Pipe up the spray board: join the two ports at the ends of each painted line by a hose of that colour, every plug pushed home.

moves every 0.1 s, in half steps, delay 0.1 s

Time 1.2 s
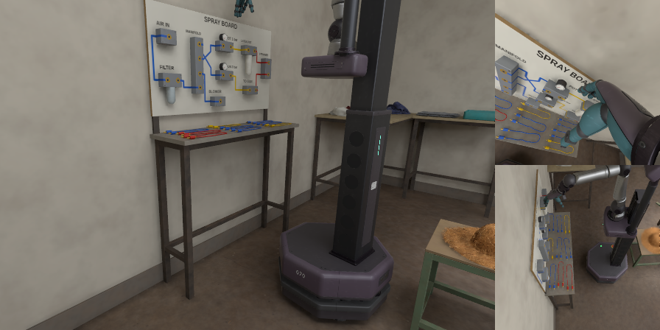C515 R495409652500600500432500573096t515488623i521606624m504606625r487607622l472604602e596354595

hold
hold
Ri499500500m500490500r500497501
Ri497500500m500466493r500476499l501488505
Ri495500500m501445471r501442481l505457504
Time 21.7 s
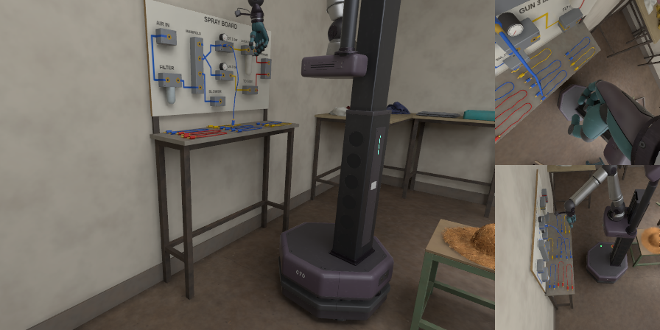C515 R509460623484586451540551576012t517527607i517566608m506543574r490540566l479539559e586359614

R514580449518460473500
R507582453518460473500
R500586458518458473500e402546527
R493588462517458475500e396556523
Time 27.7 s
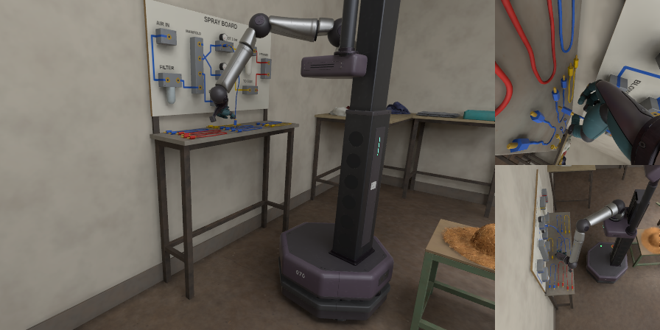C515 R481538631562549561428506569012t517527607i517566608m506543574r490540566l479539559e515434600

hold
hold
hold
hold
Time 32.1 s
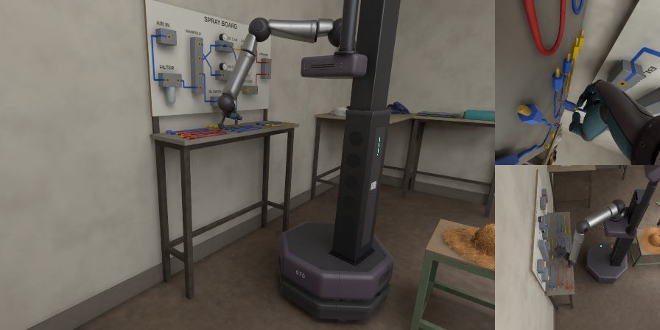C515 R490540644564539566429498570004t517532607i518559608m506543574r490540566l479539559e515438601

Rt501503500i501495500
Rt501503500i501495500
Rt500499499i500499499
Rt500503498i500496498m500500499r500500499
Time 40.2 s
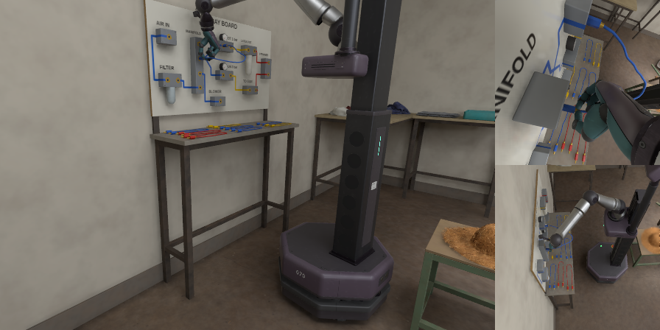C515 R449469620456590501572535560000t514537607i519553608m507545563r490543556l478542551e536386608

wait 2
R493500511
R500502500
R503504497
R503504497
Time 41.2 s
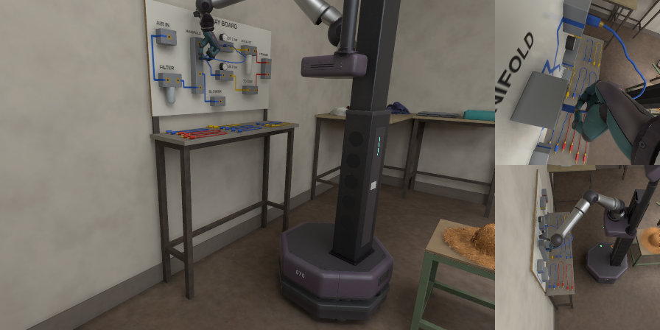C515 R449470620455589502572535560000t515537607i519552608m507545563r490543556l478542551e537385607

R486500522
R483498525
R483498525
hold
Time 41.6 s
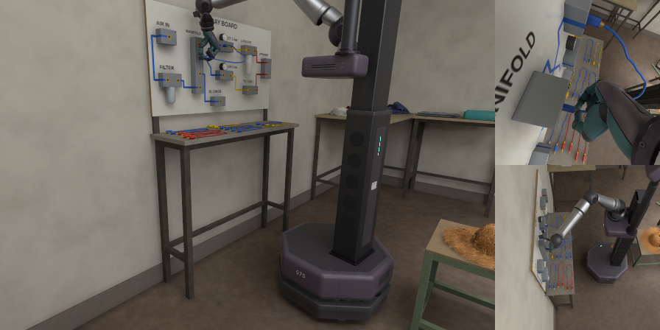C515 R449470620456590501572535560000t514537606i519553608m507545563r490543556l478542551e536387608

hold
hold
R491498511
R501498502500500500500t505515491i503486490m500500502r500499502l500500501
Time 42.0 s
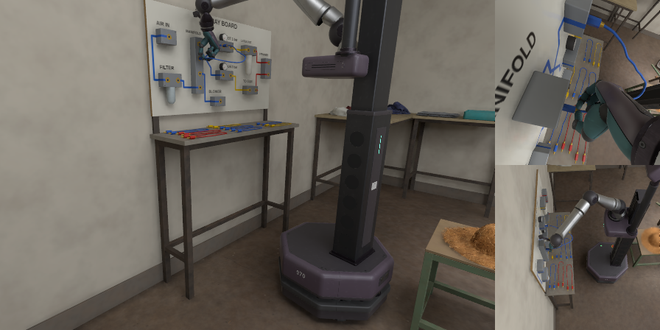C515 R449469620456590501572535560000t514537606i519553608m507545563r490543556l478542551e536387608

R502498499t504503497i501500497m500499504r500499504l501498505
R502498499t503494499i499511499m500499509r500497507
R503494501t503492500i498512500m500500506r500498507l501498506
R505492502t503491501i498512501m499500506r500499505
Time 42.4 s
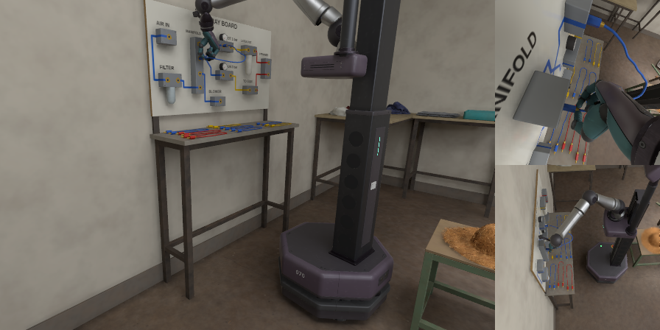C515 R449470620456590501572535560001t516535605i519559607m507544569r490540562l479540556e537386608

R507484502t503492502i499504500m499500504r500500502l500500502
R511476502t504494502r500500502l500500501
R519468500t501499501i500498500l500500501
R528460495498498501500t499502500
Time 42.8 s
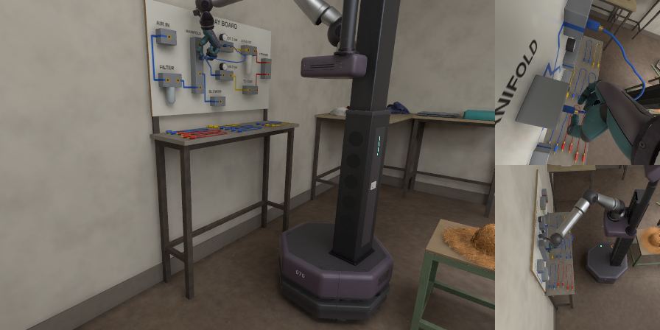C515 R450467620456590501572535560014t519526607i517566607m506544574r490540566l479539559e537385608

R535454492498496501500t499503500
R544448491497490499500
R555436494497484499500
R567422498497476499500
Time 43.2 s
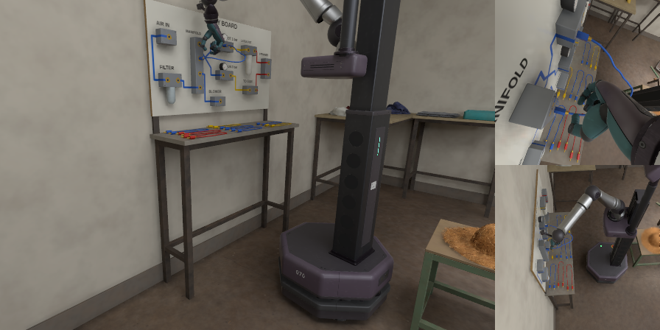C515 R455461619456590499570535562010t518529607i518565607m506544574r490540566l478539560e543380608

R584408505497470503500e606424506
R598400513498466505500e628418503
R610404526497464510500e648420494
R617416538498462511500e657426478
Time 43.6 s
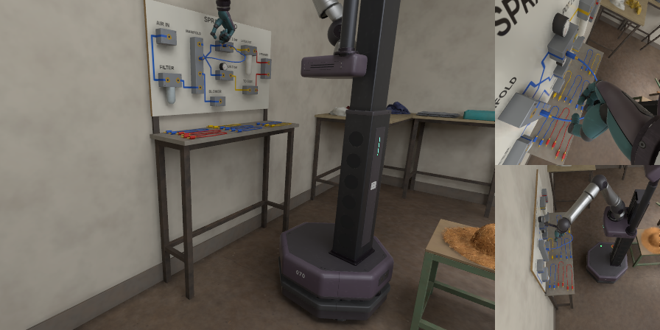C515 R467447620455589490559537572010t518529607i518565607m506544574r490540566l478539560e558368608

R621442558499462515500
R620470573500460517500
R610508587500460519500
R596540596501458521500
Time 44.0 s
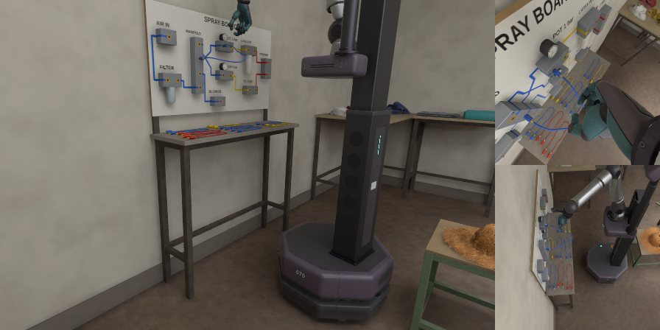C515 R485438628451585479539542582010t518529607i518565607m506544574r490540566l478539560e583357604

R578572598504458524500
R563592597505458526500
R548608591507458527500
R536618585508458529500
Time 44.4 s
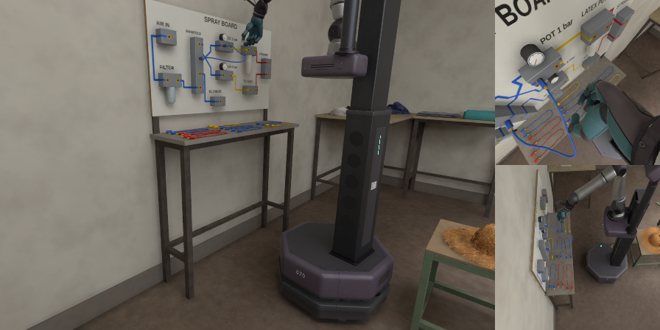C515 R496449643447578468514545588010t518529607i518565607m506544574r490540566l478539560e593355600

R525628578510458528500
R516634573510458528500
R507636563512458530500
R501638557512460530500
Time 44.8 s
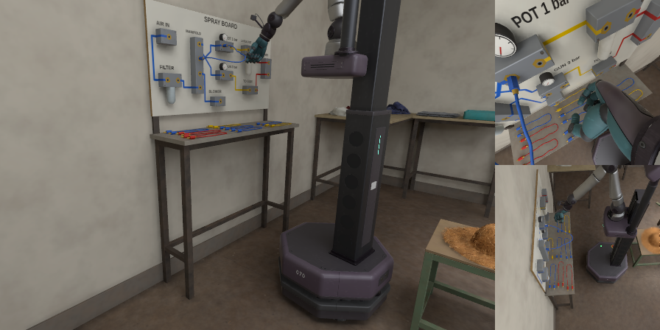C515 R500469654444572458487542590010t518529607i518565607m506544574r490540566l478539560e592360618

R493638547514460529500
R488642540516462528500
R481644530517464526500
R476646523519464523500e528696638
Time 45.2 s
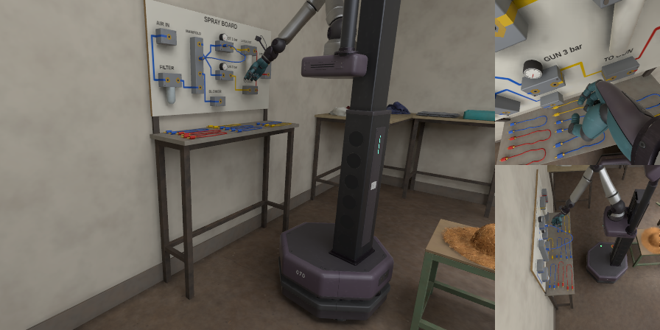C515 R499490662444567451462531587010t518529607i518565607m506544574r490540566l478539560e598380650

R470648512520466521500e519698612
R467648503521466518500e506696587
R461646490522470516500e485682562
R456642477525472511500
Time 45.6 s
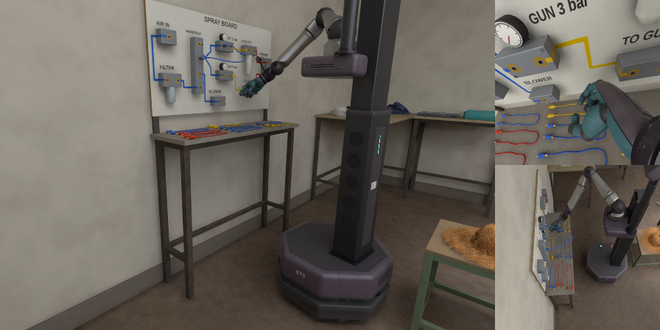C515 R494513665446566448443517581010t518529607i518565607m506544574r490540566l478539560e602410670

R450634458525474506500
R444624441528476501500
R437608422528478495500
R433590409530480490500
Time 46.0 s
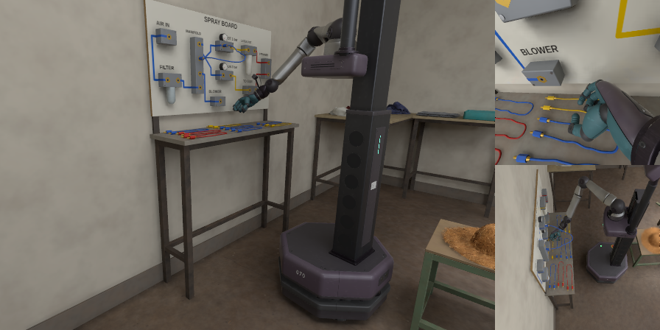C515 R488532660450570449433506574010t518529607i518565607m506544574r490540566l478539560e593432675

R431564405531482485500
R435540408530486481500
R440520425525490481500
R450508445521494482500
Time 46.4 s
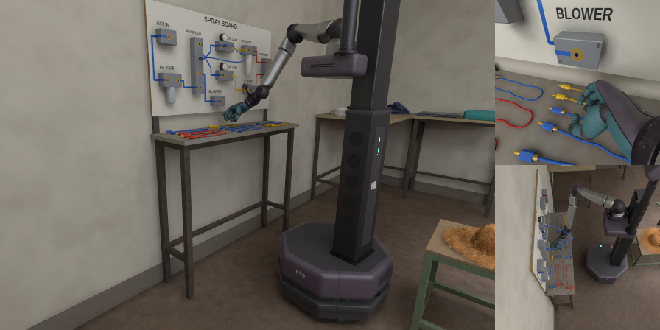C515 R476545644462582457425500566010t518529607i518565607m506544574r490540566l478539560e564430666

R466502467
R482498485508498493500
hold
R499498498
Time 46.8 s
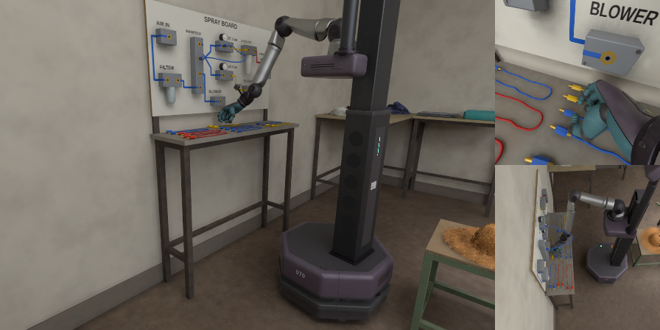C515 R471546639468587463424500565010t518529607i518565607m506544574r490540566l478539560e547424655

hold
hold
R489506510
R477512520
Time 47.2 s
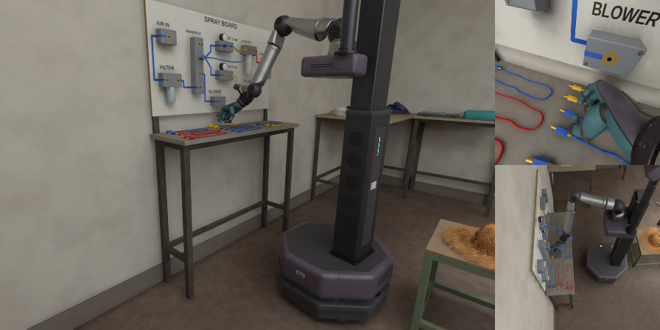C515 R470546639469587463424500565010t518529607i518565607m506544574r490540566l478539560e547424654

R465518529
R460520533500502500500
R459520533
R462520530
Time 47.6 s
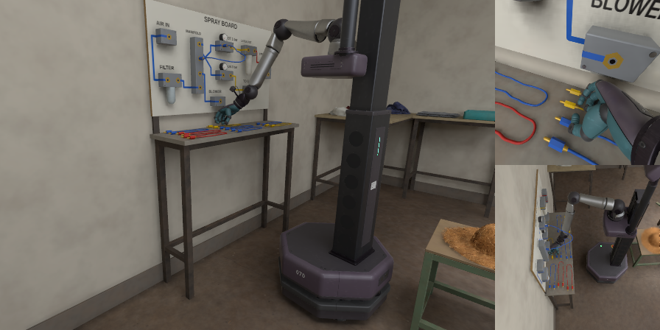C515 R466549643469587463424500565010t518529607i518565607m506544574r490540566l478539560e546428655

R476516521
R491512510
R504510499
R510508492
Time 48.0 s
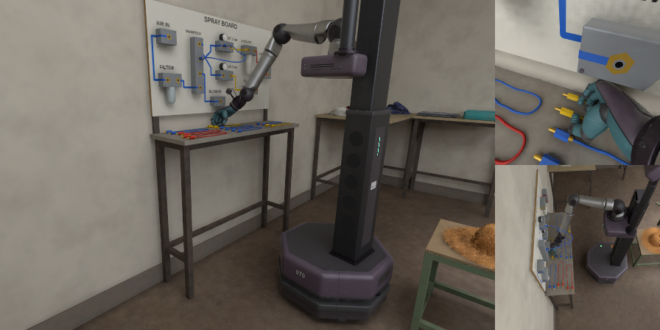C515 R461552647469587463424500565010t518529607i518565607m506544574r490540566l478539560e545433655

R513508489
R513508487
R513508489
R510508492i500499500
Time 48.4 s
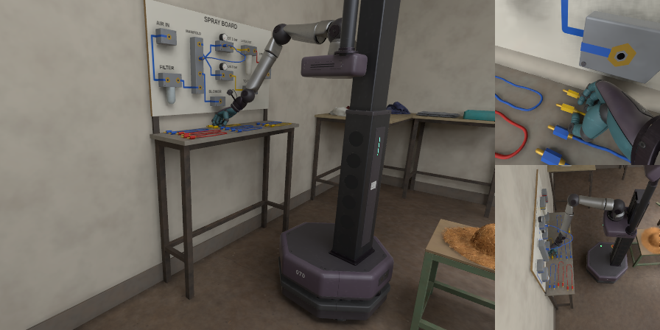C515 R462553645468587463424500565010t518529607i517565608m506544574r490540566l478539560e545433655

R507508496
R505510496
R504508499
R502508499
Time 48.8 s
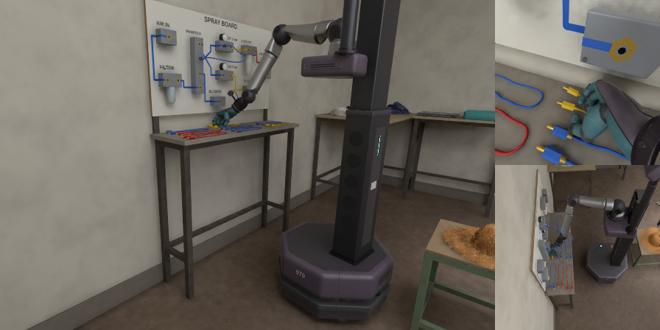C515 R463554645468587464424499565010t518530607i518565608m506544574r490540566l478539560e545434655

R502508499499500498500
Rt499500500
Ri500498501
hold
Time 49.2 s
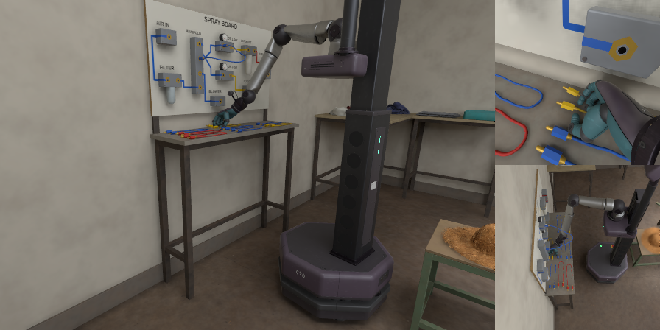C515 R463554645468587464424499565010t518529606i518565607m506544574r490540566l478539560e545434655

hold
hold
Rt499505500i500494500
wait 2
Rt500503500i500500499
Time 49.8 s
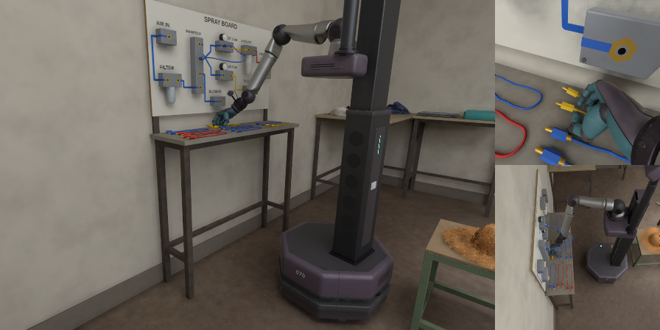C515 R463554645468587464425499566007t518531606i518562608m506544574r490540566l478539560e545434654

hold
Rt500502500
Rt500498499i500497499
Rt500501498i501494498m500500498r500501498l500500498
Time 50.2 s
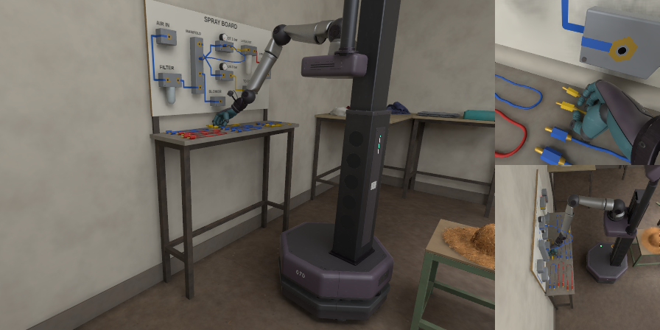C515 R463554645468588464424499566003t518535606i518563608m506544574r490540566l478539560e545434654

Rt500505497i501491496m501500497r500500497l501500497
Rt501507497i502491496m501500497r500500497
Ri501492497m500500497r500500497l501501497
Rm500500497r500500497
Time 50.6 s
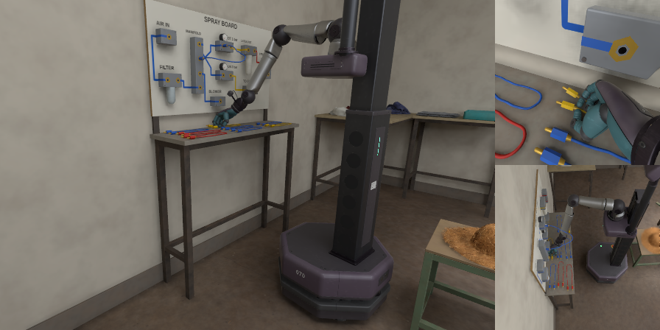C515 R462554646468588464425499566000t518539603i519557605m507544571r490540564l479539557e545434654

Rt500504498i501494498m500500497r500500497l501501498
R504500494i501493498m500500497r500500497l500500498
R506496494t500505498m500500497l500500498
R509488489i501492497m500500497r500501497l500500498
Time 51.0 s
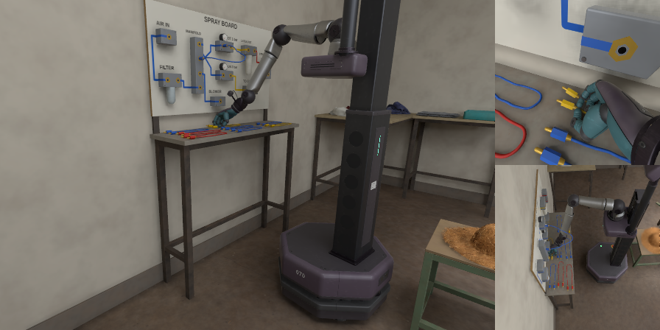C515 R463554646468588464425499566000t518539604i519557606m507544568r490540560l479540554e545434655

R516484486t500506498m500500497l500501498
R528476478i501492496
R538474470t500505498i501494497m500501498r500501499
R535478471t500502499i501496499l500501499
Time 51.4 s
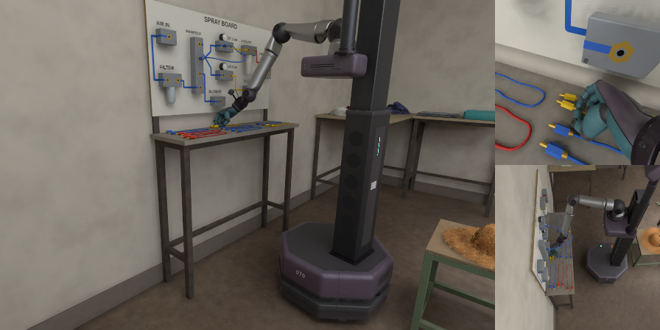C515 R465552643469588463424500565000t518539605i519556607m507544564r490541557l479541552e545431654

R523486481t500503499r499501499
Rr499501499
Rm500500501
hold
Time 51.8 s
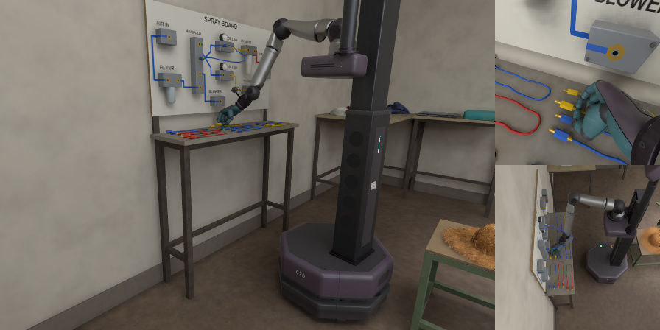C515 R469550640469588463424500565000t518538606i519555608m507545563r490542556l478542551e545427653

hold
R516484499496504499500
R532468500489512498500
R551448501478522497500
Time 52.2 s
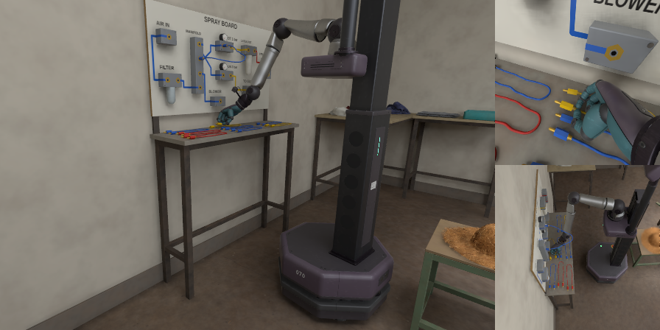C515 R470549640468587463425501566000t518538606i519555608m507545564r490542556l478542551e545427654

R566434501471528495500
R579420502466534495500
R587408502464534493500
R592400502462536494500t501505498i501495498l500500501
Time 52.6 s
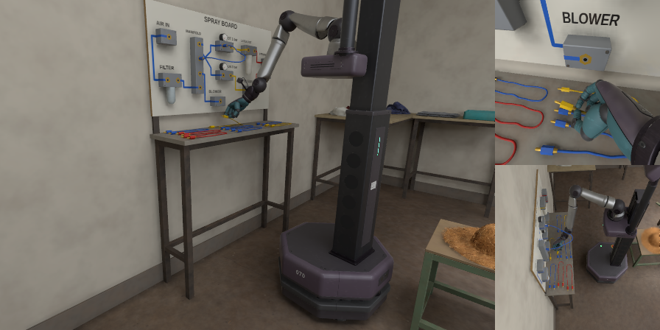C515 R478540640465583456434511574000t517538606i519555608m507545564r490542556l478542551e553417657

R590394503462536494500t501506497i501494497m500500499r500501500
R584388503462536494500t501507496i501493496
R576382506462536494500t501509496i501492496l501500500
R565378505462536494500t501509495i501492495
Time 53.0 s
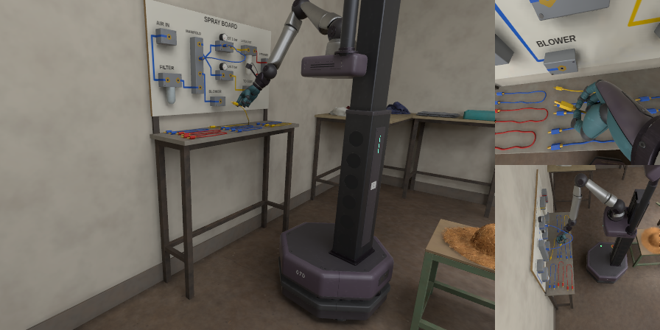C515 R492522640457573447453531582000t517538606i519555608m507545563r490543556l478542552e568402659

R558374508462536494500t501510495i501491495
R548370509462534494500
R539368510462534494500
R529366511462534494500
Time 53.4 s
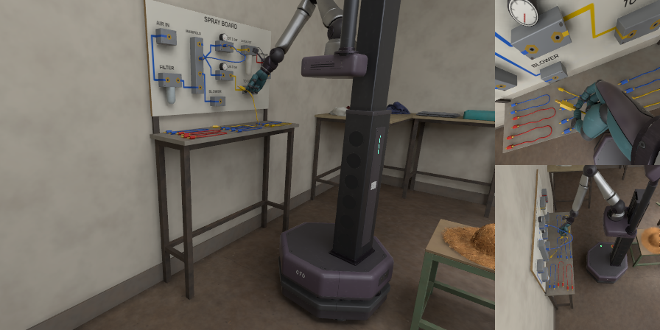C515 R500504642449565443469547582000t517539606i519555608m507545563r490543556l478542551e585385653

R523364511462536494500t502508496i502492495
R519364512462536494500r500500499
R517362511462536494500t501508496
R515362512462536494500
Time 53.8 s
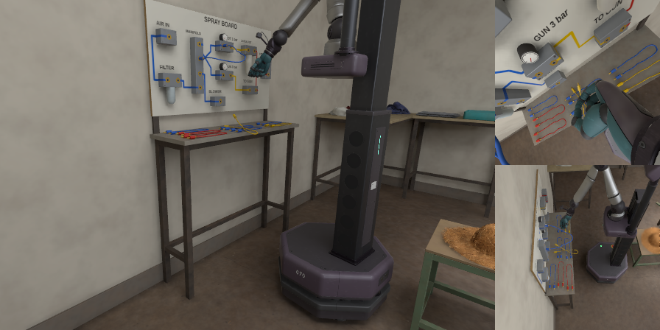C515 R504480644439554442488566574000t518541605i520552607m507545563r490543556l478542551e596370639

R513362513462536494500e535446393
R510384511467528497500e525462413
R506424506478518499500t501507496i501492496m500500499l500500499e516480448
R505464502t500502499i500497499m500501498r500501498l500501498
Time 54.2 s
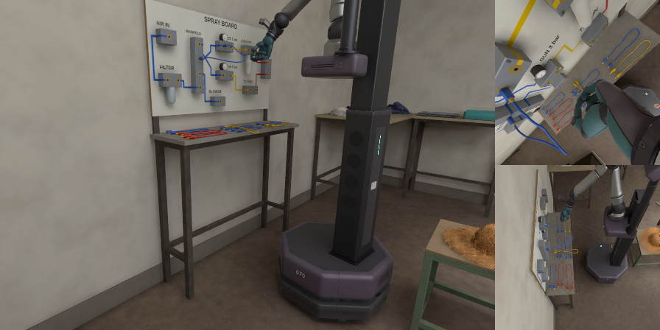C515 R505460646430545445503579561000t518542605i520552607m507545563r490543556l478542551e602361622

Rt500501499i499498499m500500501r500501500l500500501
Rm500499503r500499502l501499502
Rt500501500i500499499m500499505r500498504l501498503
Rr500499502l500500501
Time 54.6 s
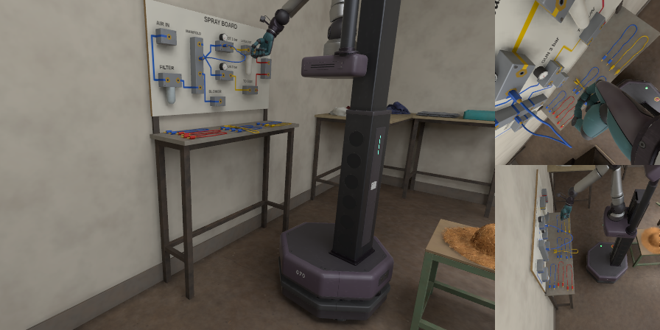C515 R505457646429543445504581558000t517541605i519552608m507544564r490543557l478541552e603360619

R505506502501498502500t500498500i500502499m500500502r500500502l500500502
R508514506501498504500t500490502i499510500m500499505r500499504l500500503
R506532506502496506500t500485501i498516500m500500506l501498506
R499550503503494509500t500485501i498515501m500500506
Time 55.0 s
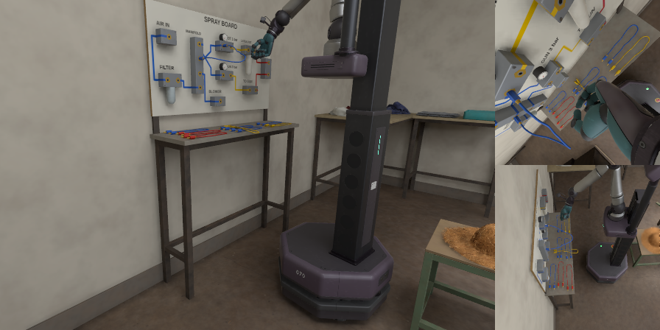C515 R506458647429543445503581559000t517538606i519556607m507544568r490542560l478541554e603360620

R489568498505492509500m500500504r500500502
R481580494508492510500t500497500i499503500r500500502l500500502
R477588489511492507500r500500502l500500501
R475590488513492506500t500500499r500500502
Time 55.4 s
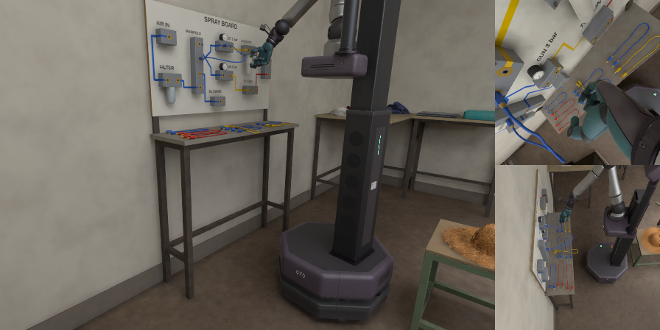C515 R504469647429541443497579561018t517524607i517570608m507543574r490541564l479539559e603365631

R474590486516494505500r500500502
R471590484518494502500
R471590484520494502500
R471590484521494499500
